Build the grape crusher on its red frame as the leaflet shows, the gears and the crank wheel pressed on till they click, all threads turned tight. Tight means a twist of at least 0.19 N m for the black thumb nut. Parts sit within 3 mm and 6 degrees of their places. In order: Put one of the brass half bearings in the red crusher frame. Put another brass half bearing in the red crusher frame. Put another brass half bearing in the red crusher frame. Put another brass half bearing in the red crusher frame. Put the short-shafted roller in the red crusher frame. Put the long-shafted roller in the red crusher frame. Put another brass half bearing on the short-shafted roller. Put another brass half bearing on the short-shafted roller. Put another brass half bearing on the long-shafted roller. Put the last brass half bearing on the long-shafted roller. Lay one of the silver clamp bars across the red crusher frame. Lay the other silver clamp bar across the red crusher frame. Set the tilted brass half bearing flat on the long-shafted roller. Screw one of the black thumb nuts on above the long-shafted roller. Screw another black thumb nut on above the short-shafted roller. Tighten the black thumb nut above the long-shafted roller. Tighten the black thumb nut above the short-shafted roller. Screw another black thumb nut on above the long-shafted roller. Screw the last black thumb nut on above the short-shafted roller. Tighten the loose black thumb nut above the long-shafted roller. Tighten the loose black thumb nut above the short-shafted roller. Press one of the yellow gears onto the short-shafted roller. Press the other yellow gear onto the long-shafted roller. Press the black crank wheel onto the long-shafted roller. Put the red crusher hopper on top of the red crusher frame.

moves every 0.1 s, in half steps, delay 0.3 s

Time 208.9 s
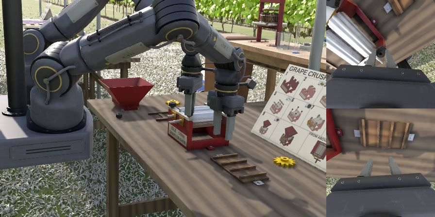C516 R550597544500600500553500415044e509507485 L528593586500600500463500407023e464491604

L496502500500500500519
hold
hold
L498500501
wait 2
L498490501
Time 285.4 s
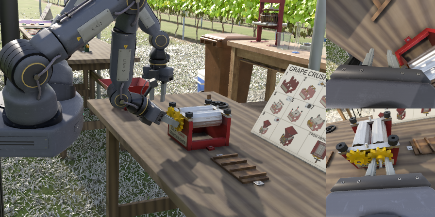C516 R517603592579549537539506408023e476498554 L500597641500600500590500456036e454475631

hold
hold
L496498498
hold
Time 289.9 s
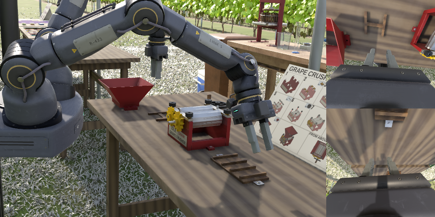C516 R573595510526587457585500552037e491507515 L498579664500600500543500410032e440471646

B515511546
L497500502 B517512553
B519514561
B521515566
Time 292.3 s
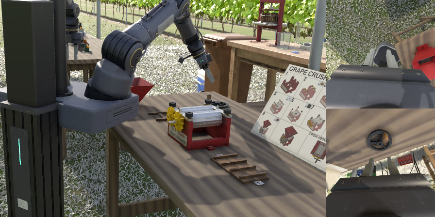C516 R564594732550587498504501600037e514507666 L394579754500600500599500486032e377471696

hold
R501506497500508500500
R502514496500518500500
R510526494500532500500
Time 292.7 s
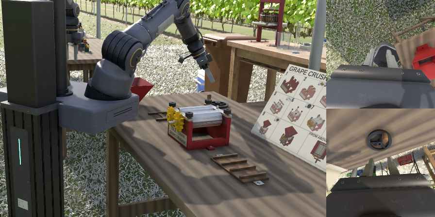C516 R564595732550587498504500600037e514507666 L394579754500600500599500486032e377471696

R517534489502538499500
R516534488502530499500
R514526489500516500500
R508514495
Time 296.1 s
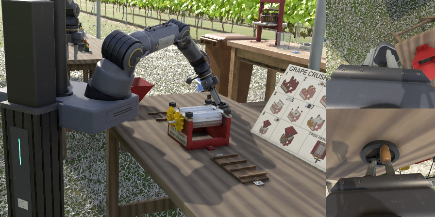C516 R573621730548587486528500596022e516534674 L394579754500600500599500486032e377471696

R493454500503500501500
R481430503508500505500
R453424508519500514500
R414430517533498526500
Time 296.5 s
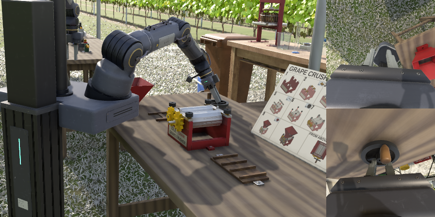C516 R573618730548587487528500596022e517532674 L394579754500600500599500486032e377471696

R384438522543500534500
R375444520546502539500
R372448515546506542500
R368448506545512545500
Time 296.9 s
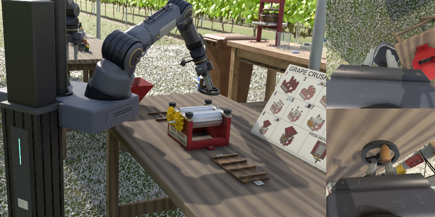C516 R559602734536593504528485595022e517513667 L394579754500600500599500486032e377471696

R369450496543516546500
R372450489539520546500
R373448479537526550500
R377448471534530550500
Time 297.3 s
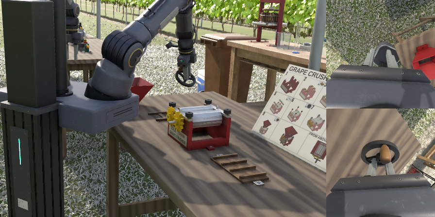C516 R531591736508593535542464584022e520495652 L394579754500600500599500486032e377471696

R382448464531536549500
R389452459527538547500
R391456456525544546500
R398462456520548542500
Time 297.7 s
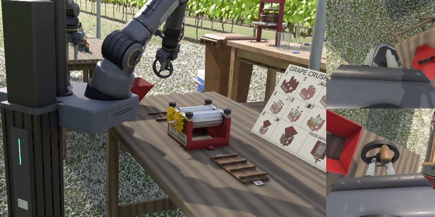C516 R504580732488579560570464562022e519484638 L394579754500600500599500486032e377471696

R404470461519552538500
R413480468518554531500
R425492475515552524500
R443504484513544513500
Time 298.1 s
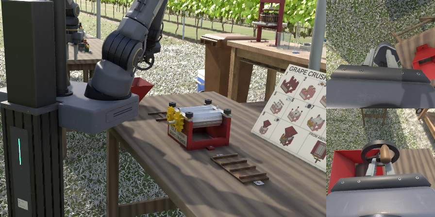C516 R481571723488562577595483528022e505473633 L394579754500600500599500486032e378471696

R459508491510534508500
R470506493509524506500
R482502495507514503500
hold
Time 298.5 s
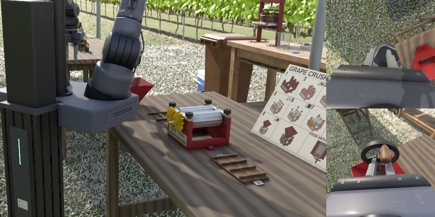C516 R466571718509553584600497491022e484469640 L394579754500600500599500486032e378471696

hold
hold
B499500498
B497498491
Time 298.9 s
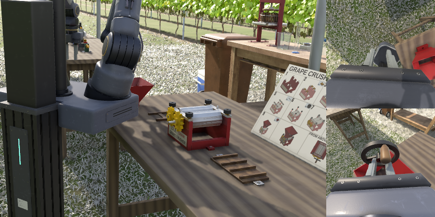C516 R463571718516550585598500482022e476470645 L394579754500600500599500486032e378471696

B494496482
B491494472
B488492462
B485490453
B483489447
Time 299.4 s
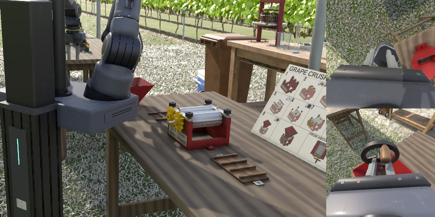C516 R465571716518550585598500479022e477470642 L398579754500600500599500484032e380471695

B480487440
B478486433
B477486429
B476485425
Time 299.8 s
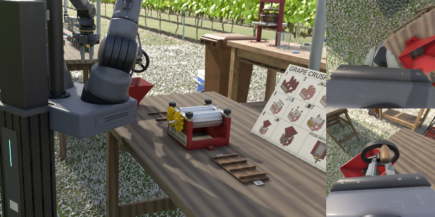C516 R479571701529550581594500466022e480470626 L417579747500600500596500470032e391471692

R499500498 B474484422
B473484419
B473484419
B474484420
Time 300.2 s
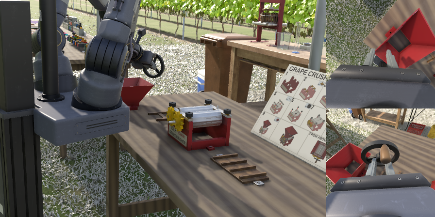C516 R495571674546550573585500447022e481470601 L445579733500600500587500451032e408471685

B475484422
B477485428
B478486432
B479487437
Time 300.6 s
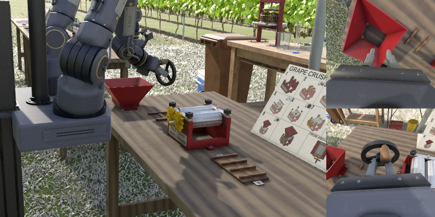C516 R507571639563550560569500428022e475470572 L473579709500600500572500431032e425471671

B482489445
B484490451
B487492460
B490493469
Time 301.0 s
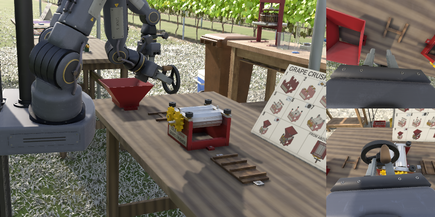C516 R510571609573550546553500415022e465470550 L491579684500600500556500417032e436471657

B493495478
B496497488
hold
hold
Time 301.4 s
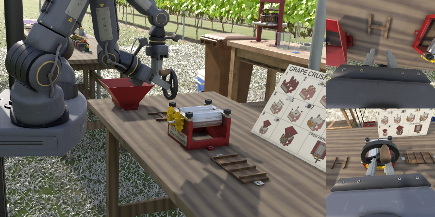C516 R508571590579550536542500409022e456470538 L499579667500600500545500411032e442471647

hold
hold
hold
R495512496 L487498509503500501500
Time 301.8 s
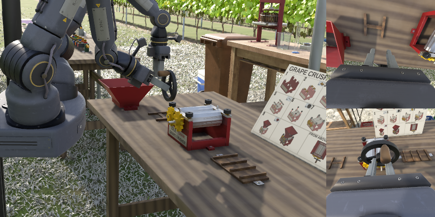C516 R508571587579550534540500408022e455470536 L500579664500600500543500410032e442471646

R490530495499502498500 L471500525507500503500
R484554494 L450502548513500506500
R476576492497502499500 L430502568520502509500
R468598487499498498500 L412502585525502513500
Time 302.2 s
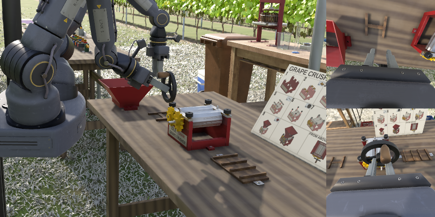C516 R507573587580550534539499408022e455471537 L498579666499600501543502410032e442471646

R464610488502496499500 L402506596527502513500
R485590498503496501500 L416518587526502512500
R507562507504496502500 L432528572524500511500
R524530511 L460532542514500508500
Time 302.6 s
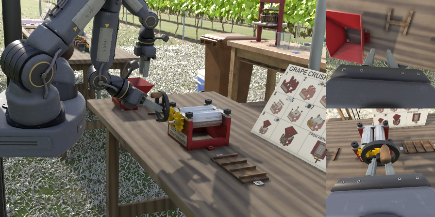C516 R502592585580550533540498408022e466484551 L482580682492598517542518411032e437469647

R525508510 L483530518507500503500
R516498506 L493518504
L497504499
hold
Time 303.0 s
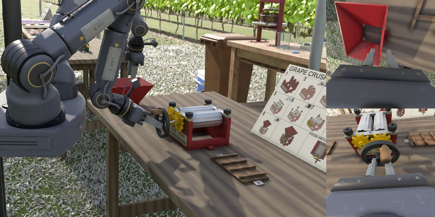C516 R504604587579550536541500409022e475499560 L471587696486594530540533414032e439470648

hold
hold
hold
R498498497 L500498496
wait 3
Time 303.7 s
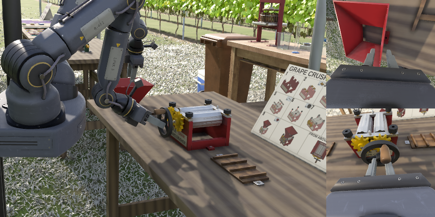C516 R505604588579550536542500409022e475498559 L470588696486594530540533414032e441471648

R501498494 L500508500501502502500
R504498491 L502518503
R507498493 L505534508502504499500
R506498498 L505546511
R506498501 L499550513500502500500
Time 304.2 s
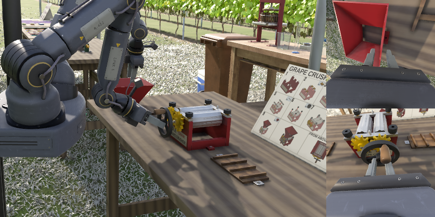C516 R506603587579550536542500409022e476498559 L471589696486594530539534414032e442471648

R506498501 L494548513
R506498501 L493538512
R504498502 L494522506
R506498501 L496510500
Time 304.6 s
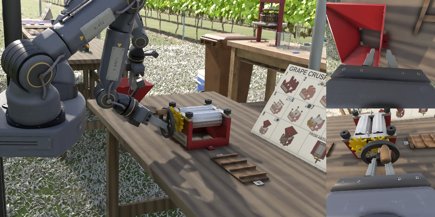C516 R507603587579550536541500409022e476498558 L472598699486594531537534414032e450477650

R506498501
L499498498
hold
R507498503501502497500
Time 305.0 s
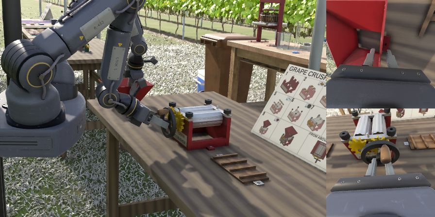C516 R508603587579550536542500409022e476497557 L471605701486594531537534414032e455481652

hold
hold
R499498498
R490498495
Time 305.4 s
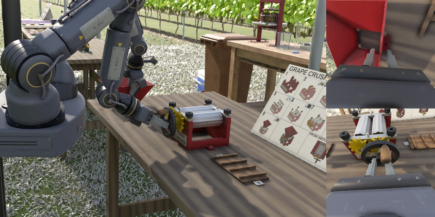C516 R508603587579550536541500409022e476498557 L471605701486594531537534414032e455481653

R482498490
R476498489
R483498492
R490500495
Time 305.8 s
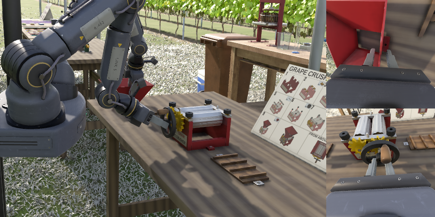C516 R508603587579550535541500409022e476498558 L471605701486594531537534414032e455481653

hold
hold
hold
R506498501
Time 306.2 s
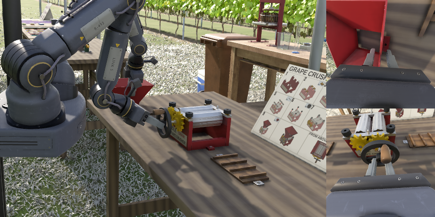C516 R504603586579550536541500409022e476498559 L471605701486594531537534414032e455481653

R510498505502504499500
R510498505
R508498505
R507498503
R504498500
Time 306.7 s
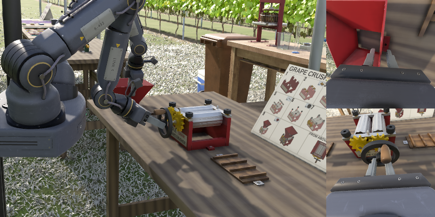C516 R506603587580549535540500408022e476499559 L471605701486594531537534414032e455481653

R504498500
R506498501
R506498501
R504498500
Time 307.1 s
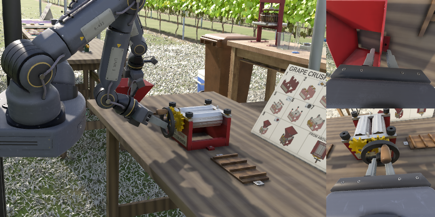C516 R507603588580549534539500408022e476498559 L471605701486594531537534414032e455481652

hold
hold
hold
R508498502
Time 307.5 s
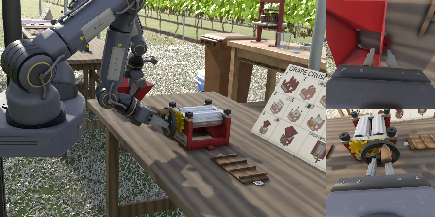C516 R509603588580549535540500408022e476498558 L471605701486594531537534414032e455481652

R519498507499500498500
R524498508
R525500510
R528500511
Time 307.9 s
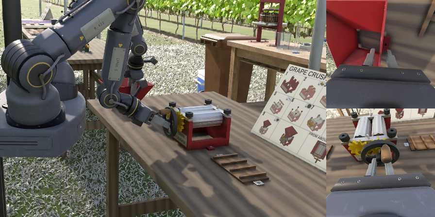C516 R510603589580549535540500408022e476498558 L471605701486594531537534414032e455481652

R537500514
R539500513
R534500512
R523498507
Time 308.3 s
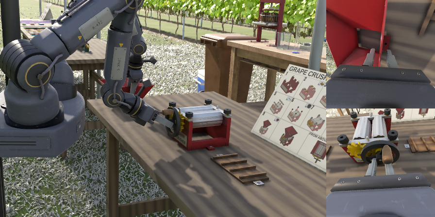C516 R512604590579550534540499408022e476498558 L470604700487594531537534414032e455481652

R511498502
R503498498
R494498494
R490498492
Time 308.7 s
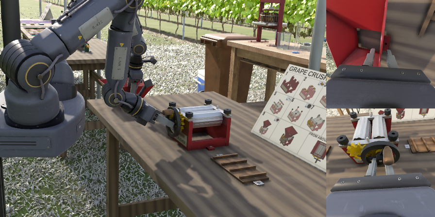C516 R513604590579550534540499408021e476498557 L470605701486594531537534414032e455481653

R487498491
hold
hold
R491498494500500500515
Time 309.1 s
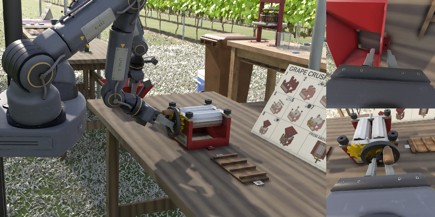C516 R512604590580549535540500408021e476498558 L471605701486594531537534414032e455481653

hold
hold
hold
hold
hold
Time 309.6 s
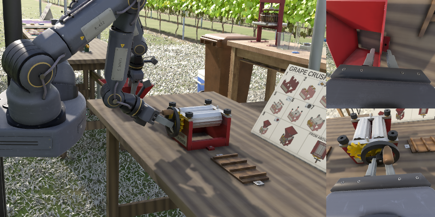C516 R512604589580549534540500408030e476498558 L471605701486594531537534414032e455481652

R496498498 L499498498
R486490492 L500488496
R470482486 L502476492
R447470477 L504456483
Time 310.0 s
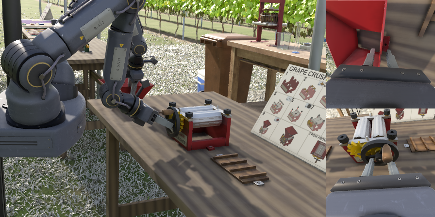C516 R511603589580549535540500408036e476498558 L471605701486594531537534414032e455481652

R438466470502502503500 L505440478
R470494464508512528500 L509422473
R510532460511522555500 L509416473
R540546448510530567500 L504448481
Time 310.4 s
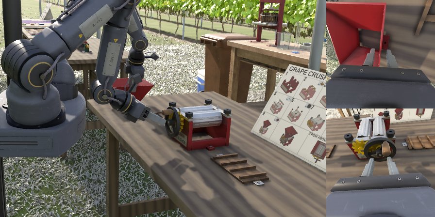C516 R503599586580550535540500408036e473495558 L472598699486594531537534414032e451478651

R548540438508534568500 L501488494
R537520436504530559500 L497508502
R519504436500524545500 L495510503
R509498435497524540500 L495512503
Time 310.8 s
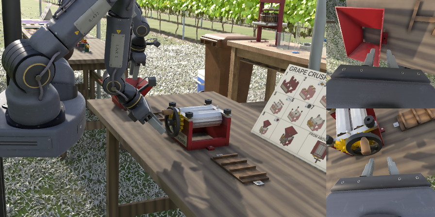C516 R507605576560576526518519403036e475487541 L473585694486594531537534414032e440470647

R509494435495524537500 L497510502
R506484435495524534500 L498504501
R500476426494526532500e459498574 L497500499
R496474419492526531500e477506550
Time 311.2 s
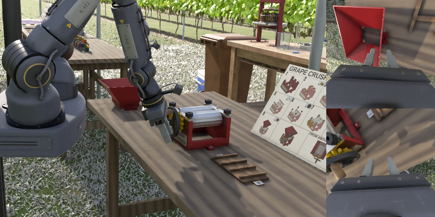C516 R512606562535592517491521403036e469480534 L473588695486594531537534414032e442471647

R491470415489528531500e489510538
R487470420488526529500e496512527
R488474437491520523500
R490484459492514514500
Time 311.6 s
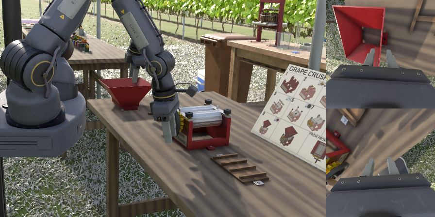C516 R512601546514599507469512406036e461478549 L473588696486594531537534414032e442471647

R494492480497506507500
hold
hold
hold
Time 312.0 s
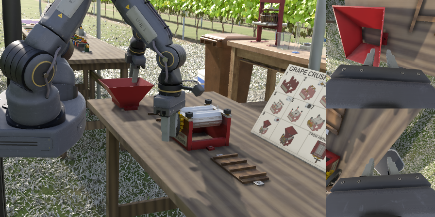C516 R510597534500600500455500411036e460480553 L473588695486594531537534414032e442472647

hold
hold
R498500501
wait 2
R498500497 L497500499
L497508502
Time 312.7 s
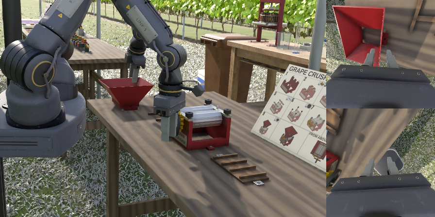C516 R510597534500600500455500411036e460480552 L473588695486594531537534414032e442471647

L496518505
L496532509
L492544514
L491552515499502498500
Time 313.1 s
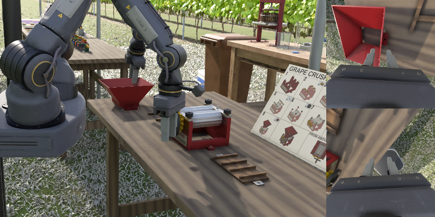C516 R510597534500600500455500411036e460480552 L472590696486594531537534414032e443472648

L491550515
L493538512502500499500
L494524506
hold
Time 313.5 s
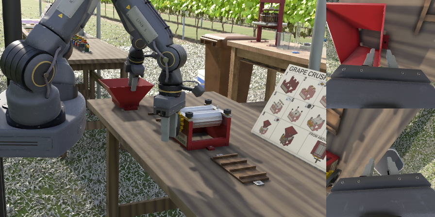C516 R510597534500600501455500411036e460480552 L471600699487594531537533413032e450477651

L497500499
hold
hold
L499498498500500500468
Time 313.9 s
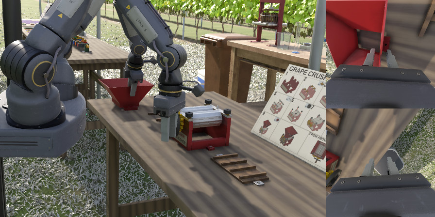C516 R510597534500600500455500411036e460480552 L471605701487594531537534414032e455481652

hold
hold
hold
hold
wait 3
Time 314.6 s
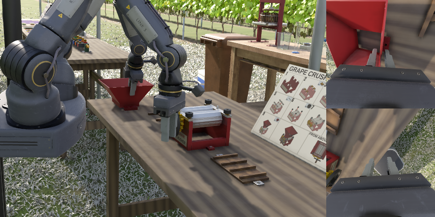C516 R510597534500600500455500411036e460480552 L471605701487594531537534413014e455481653

L499490498
L499474498
L500452493500508500500
L507434481498520501500
